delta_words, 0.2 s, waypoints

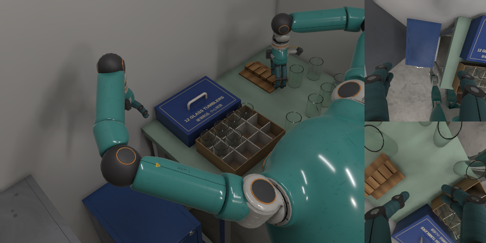R 271 1015 1183, 0 100 -1, 10 -1 -100, 64, tips 0 -41 145, 12 40 147, -12 40 147. L -241 892 855, 0 100 0, 71 0 71, 126, tips 0 75 145, 12 -74 147, -12 -74 147. Base. Camera 1968, -6 72 70, 100 8 0

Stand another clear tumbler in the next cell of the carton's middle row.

R right 60 away 80 tipaway 0 open 1t500501500i500499500m500500500 L right 0 B500500500
